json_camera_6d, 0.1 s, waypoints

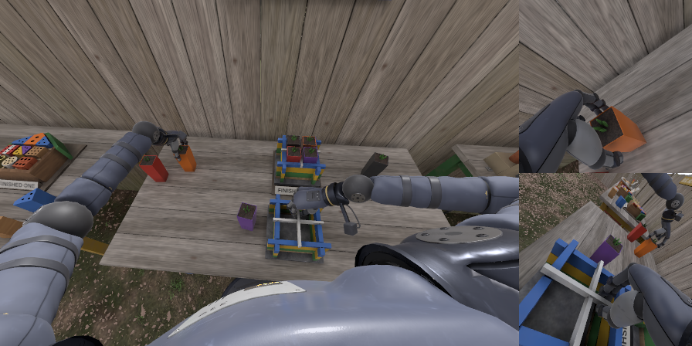R 133 141 603, -8 55 83, -98 -18 2, 3, tips 15 37 124, 24 54 126, 7 55 125, -10 43 56, -22 42 51. L -348 -98 773, -1 59 81, -1 81 -59, 70, tips 15 -4 124, 24 -89 125, 6 -89 126, -10 -40 66, -22 -39 60. Base. Camera 702, 0 -58 -81
{"right": {"position": [0.133, 0.141, 0.603], "rotation": [-0.157, 0.817, -0.554, -0.984, -0.177, 0.017], "gripper": 0.003, "thumb": [0.015, 0.037, 0.124], "index": [0.024, 0.054, 0.126], "middle": [0.007, 0.055, 0.125], "ring": [-0.010, 0.043, 0.056], "little": [-0.022, 0.042, 0.051]}, "left": {"position": [-0.348, -0.098, 0.773], "rotation": [1.000, 0.013, 0.000, -0.010, 0.808, -0.590], "gripper": 0.070, "thumb": [0.015, -0.004, 0.124], "index": [0.024, -0.089, 0.125], "middle": [0.006, -0.089, 0.126], "ring": [-0.010, -0.040, 0.066], "little": [-0.022, -0.039, 0.060]}, "base": [0.000, 0.000, 0.000]}

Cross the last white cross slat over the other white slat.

{"right": {"position": [0.134, 0.140, 0.603], "rotation": [-0.150, 0.814, -0.562, -0.986, -0.168, 0.021], "gripper": 0.001, "thumb": [0.019, 0.054, 0.118], "index": [0.022, 0.045, 0.122], "middle": [0.006, 0.048, 0.121], "ring": [-0.010, 0.043, 0.056], "little": [-0.021, 0.041, 0.052]}, "left": {"position": [-0.348, -0.099, 0.773], "rotation": [1.000, 0.013, 0.001, -0.010, 0.807, -0.590], "gripper": 0.070, "thumb": [0.015, -0.004, 0.124], "index": [0.024, -0.089, 0.125], "middle": [0.006, -0.089, 0.126], "ring": [-0.010, -0.040, 0.065], "little": [-0.021, -0.039, 0.060]}, "base": [0.000, 0.000, -0.001]}
